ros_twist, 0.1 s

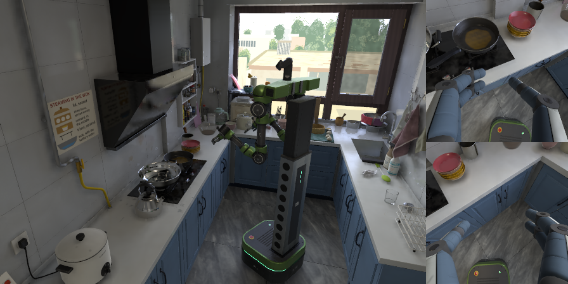R 517 -186 501, 68 0 -73, 0 -100 0, 97, tips 0 -58 145, 12 56 146, -12 57 147. L 498 267 518, 69 5 -72, 7 -100 0, 40, tips 0 29 146, 12 -28 147, -12 -28 147. Base. Camera -1155 1786 1437, 69 -62 -38, -67 -74 0

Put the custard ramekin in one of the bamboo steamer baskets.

right_twist: {linear: {x: -0.004, y: -0.005, z: 0.001}, angular: {x: 0.00, y: 0.00, z: 0.00}}
right_gripper: {position: 0.097}
right_thumb: {thumb_x: 0.000, thumb_y: 0.000, thumb_z: 0.000}
right_index: {index_x: 0.000, index_y: 0.000, index_z: 0.000}
right_middle: {middle_x: 0.000, middle_y: 0.000, middle_z: 0.000}
left_twist: {linear: {x: -0.004, y: -0.006, z: 0.003}, angular: {x: 0.00, y: 0.00, z: 0.00}}
left_gripper: {position: 0.040}
left_thumb: {thumb_x: 0.000, thumb_y: 0.000, thumb_z: 0.000}
left_index: {index_x: 0.000, index_y: 0.000, index_z: 0.000}
left_middle: {middle_x: 0.000, middle_y: 0.000, middle_z: 0.000}
cmd_vel: {linear: {x: -0.010, y: -0.142}, angular: {z: -0.17}}
